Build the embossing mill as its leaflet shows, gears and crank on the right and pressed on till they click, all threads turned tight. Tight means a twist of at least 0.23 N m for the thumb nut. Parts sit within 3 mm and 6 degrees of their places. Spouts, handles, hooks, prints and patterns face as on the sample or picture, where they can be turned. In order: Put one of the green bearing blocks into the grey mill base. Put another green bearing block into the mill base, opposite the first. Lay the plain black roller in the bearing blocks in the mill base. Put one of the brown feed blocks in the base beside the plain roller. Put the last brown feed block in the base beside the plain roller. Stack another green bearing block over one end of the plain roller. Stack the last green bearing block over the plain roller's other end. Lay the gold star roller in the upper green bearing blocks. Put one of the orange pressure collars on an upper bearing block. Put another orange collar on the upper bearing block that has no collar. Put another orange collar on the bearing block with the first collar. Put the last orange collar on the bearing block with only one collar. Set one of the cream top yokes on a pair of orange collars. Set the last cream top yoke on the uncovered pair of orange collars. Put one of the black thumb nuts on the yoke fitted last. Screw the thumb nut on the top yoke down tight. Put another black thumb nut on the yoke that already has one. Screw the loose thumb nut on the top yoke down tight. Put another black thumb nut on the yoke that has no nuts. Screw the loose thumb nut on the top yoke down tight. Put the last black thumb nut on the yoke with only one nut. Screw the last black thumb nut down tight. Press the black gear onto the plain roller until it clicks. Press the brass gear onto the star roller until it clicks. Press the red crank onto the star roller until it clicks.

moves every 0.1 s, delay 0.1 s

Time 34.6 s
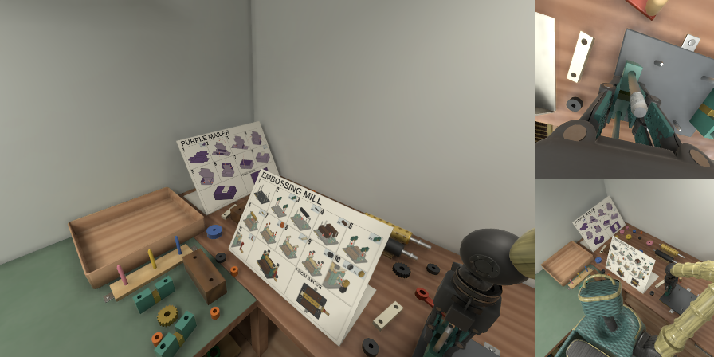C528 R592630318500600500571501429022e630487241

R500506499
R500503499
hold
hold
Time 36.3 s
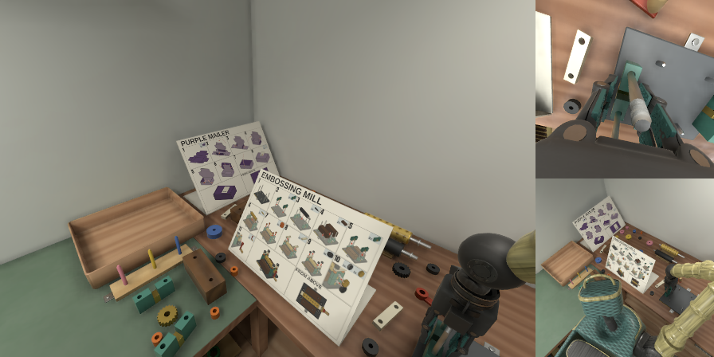C528 R592632318500600501571501429035e630488242

R500497500
R500493500
R500483499499500499500
R499472500
R499463500500500500500
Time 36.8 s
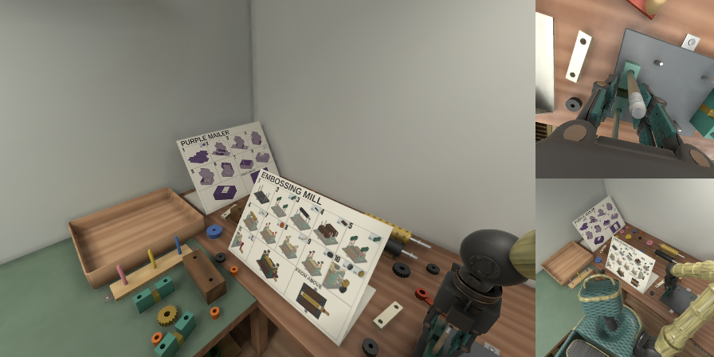C528 R593627317500600500571500429035e630486237

R500458500
R500459501
R500466503500499500523
R500475511499497500500
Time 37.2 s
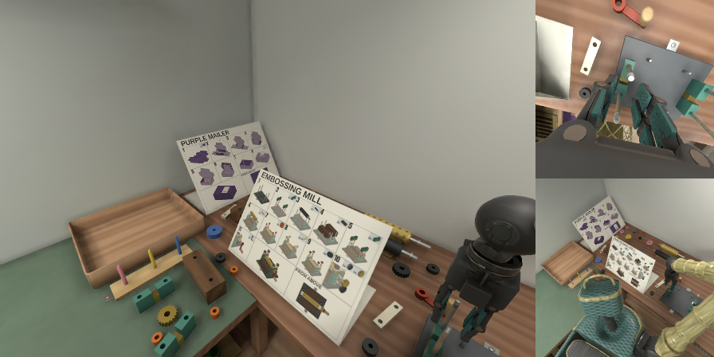C528 R593611318500600500571500429035e630483228

R503483521499493500500
R505489532499487499500
R506492542500481499500
R505495549500476499500
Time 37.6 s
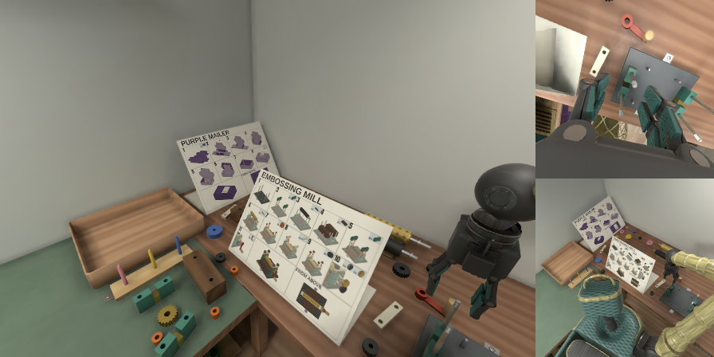C528 R594602328501600499580499440058e632486233

R505499552499473499500
R503504552499471499500
R501510552500471500500e502525544
R499517550501472500500
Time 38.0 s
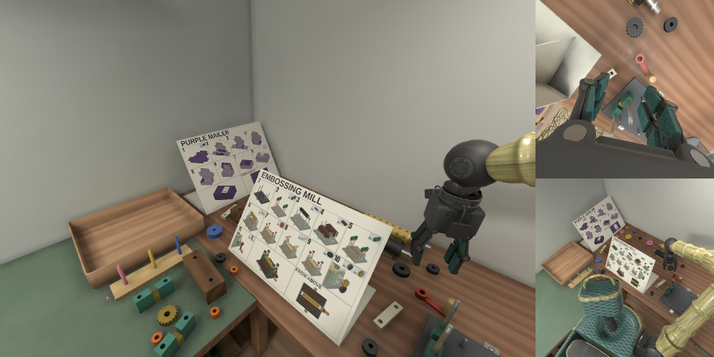C528 R596603350502600498597498477058e634497252

R498522548501471500500
R498525547500471500500
R499525548500471500500
R500523548501471500500
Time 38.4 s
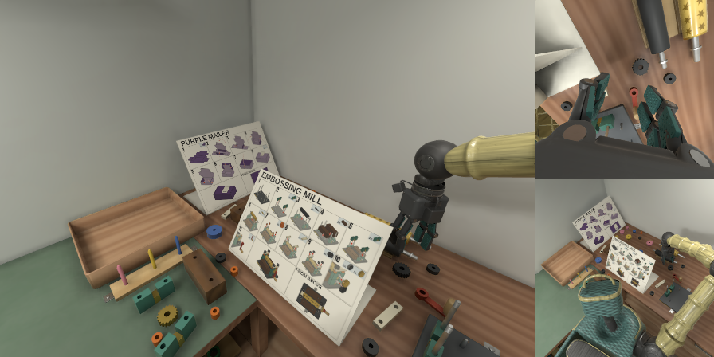C528 R596610369502600498599498514058e635507266

R500522549501471501500
R502521547501473501500
R503520546502476501500
R503517539502481501500
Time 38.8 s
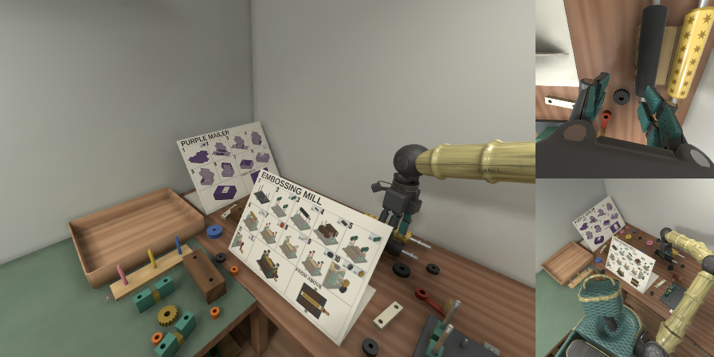C528 R596620390501600498584500554058e633524283

R502514530501487500500
R501510520501493500500
R500507511
R500503505
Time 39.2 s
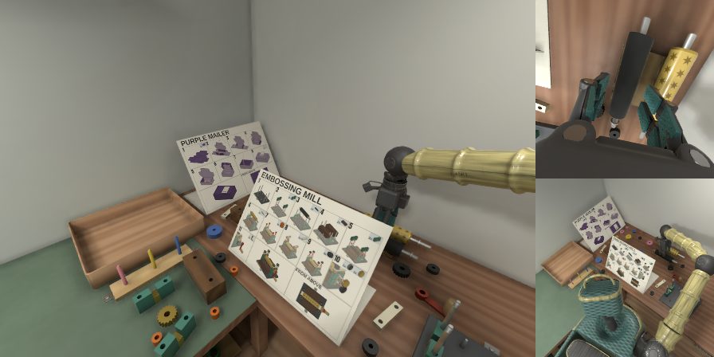C528 R597626403500600499571501570058e630535293

hold
hold
hold
hold
R500500500
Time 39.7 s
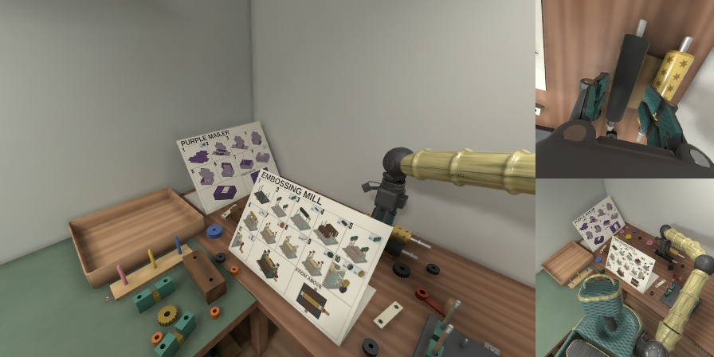C528 R597627404500600500571500570058e629536294

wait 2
R500504499
R500510498
R500517498
R499522499
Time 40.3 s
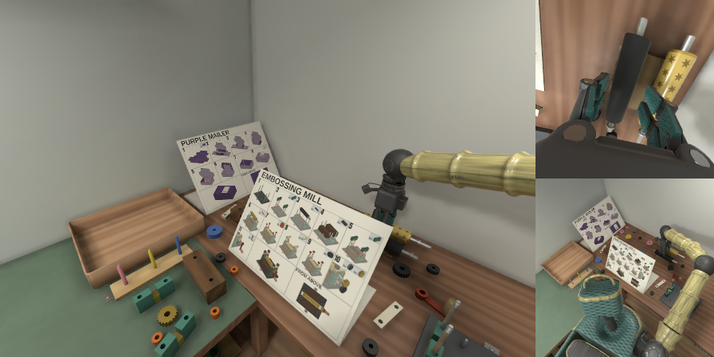C528 R598629404500600500571500570058e630536294

R499523499e499507504
R500521499
R500514500
R500509500
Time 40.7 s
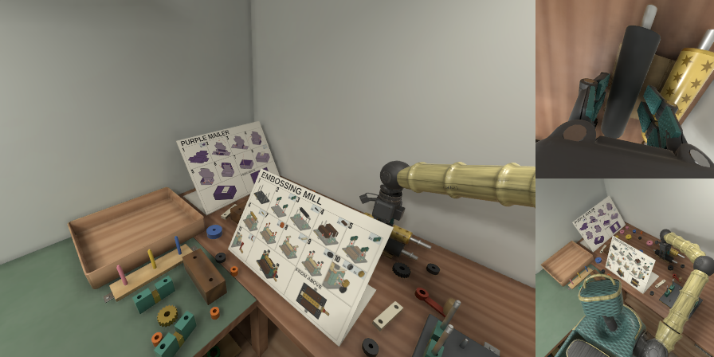C528 R597639404500600499571500570058e630541296

R500503500501500499500
hold
hold
R500500500500500500475
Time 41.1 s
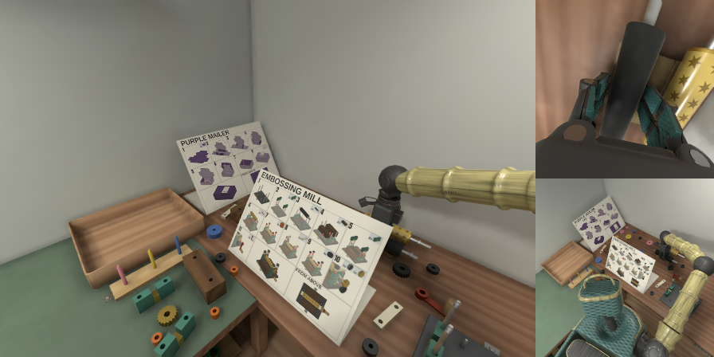C528 R597641404501600500571499570058e630541296

hold
hold
hold
hold
